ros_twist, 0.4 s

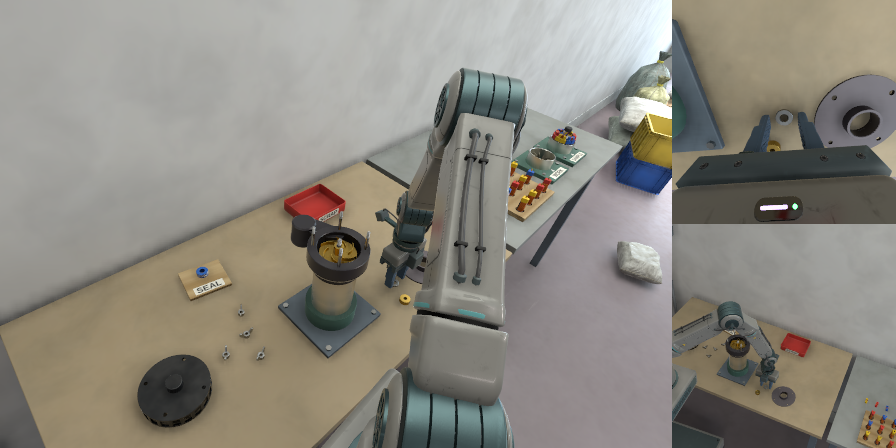R 331 -431 801, 0 0 -100, -9 -100 0, 38. Base. Camera 65 210 1529, 45 -61 -65, -75 -66 10

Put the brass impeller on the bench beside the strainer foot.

twist: {linear: {x: 0.002, y: 0.007, z: 0.209}, angular: {x: 0.00, y: 0.00, z: 0.00}}
gripper: {position: 0.032}
cmd_vel: {linear: {x: 0.000, y: 0.000}, angular: {z: -0.002}}
